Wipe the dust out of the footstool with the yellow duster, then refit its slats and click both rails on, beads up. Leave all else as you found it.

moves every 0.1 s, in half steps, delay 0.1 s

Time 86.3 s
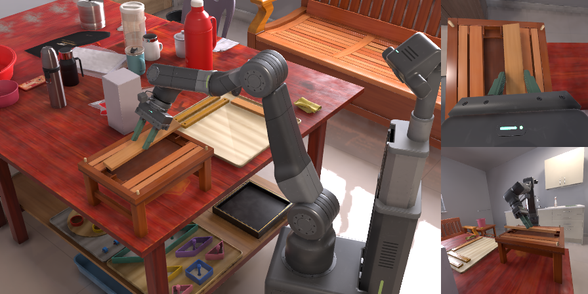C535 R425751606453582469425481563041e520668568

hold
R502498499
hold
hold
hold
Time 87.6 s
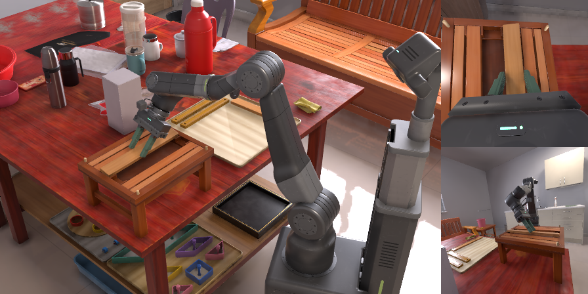C535 R425756605450580466426481564041e519668570

R505498496494500492500
R502500499486500484500
R500502500483500482500
R500504500485500483500
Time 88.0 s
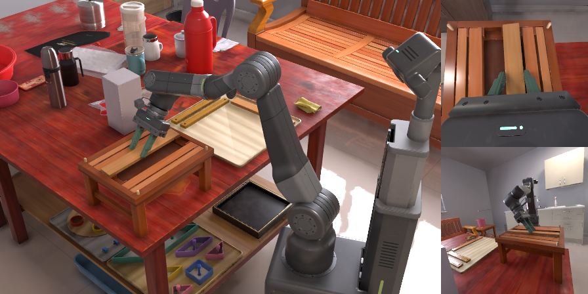C535 R425756605458581459424493565041e515671572

R500502500490500489500
R500502500496500497510
R500500500500500500508
hold
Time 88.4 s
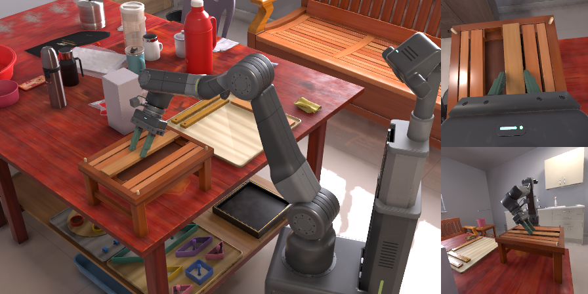C535 R424757605462581456424500565047e512672574

hold
hold
hold
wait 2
R504478500
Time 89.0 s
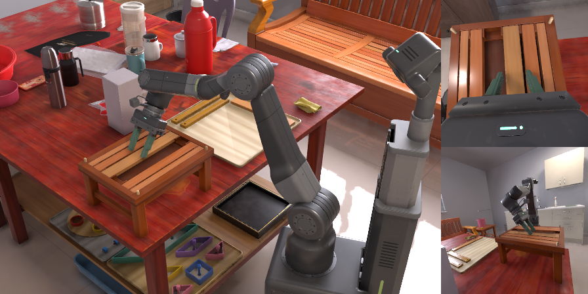C535 R424757605462581456424500565049e512672574

R510458507500502500503
R527450529500508500500
R545458554500514500500
R559476574500522500500
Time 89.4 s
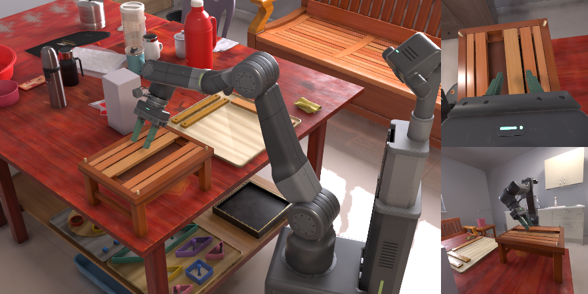C535 R430748612460581458428500569052e518670574

R565494582500528500500
R566506586500530500500
R566512586500532500500
R568514585500532500500
